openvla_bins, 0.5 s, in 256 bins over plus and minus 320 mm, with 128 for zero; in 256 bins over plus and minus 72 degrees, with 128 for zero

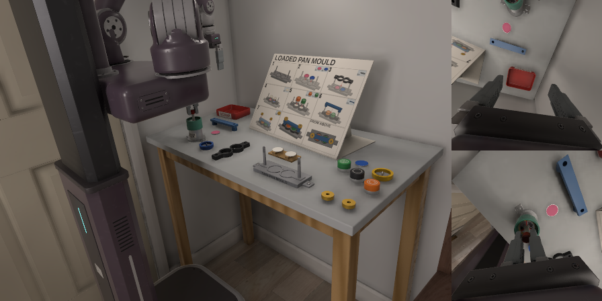R -123 -147 1216, 10 92 39, 95 -21 25, 17. L -59 -344 1347, 11 91 40, -73 -20 65, 94. Base. Camera 449, -10 -91 -40

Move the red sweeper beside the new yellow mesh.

131 116 119 129 134 131 26 128 128 128 128 128 128 255 128 128 128
